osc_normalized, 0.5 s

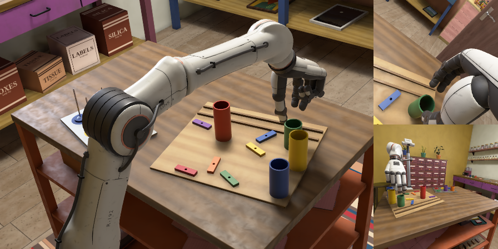R 738 -113 129, -1 0 -100, 99 -11 -1, 54, tips 21 29 177, 33 104 178, 9 104 178, -14 57 93, -30 56 84. Base. Camera -312 -599 902, 64 51 -57, 57 -82 -10

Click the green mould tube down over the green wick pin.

[0.003, -0.029, -0.051, 0.005, 0.003, -0.008, 0.20, 0.000, 0.000, 0.000, 0.000, 0.000, 0.000, 0.000, 0.000, 0.000, 0.000, 0.000, 0.000, 0.000, 0.000, 0.000, 0.000, 0.000, 0.000]
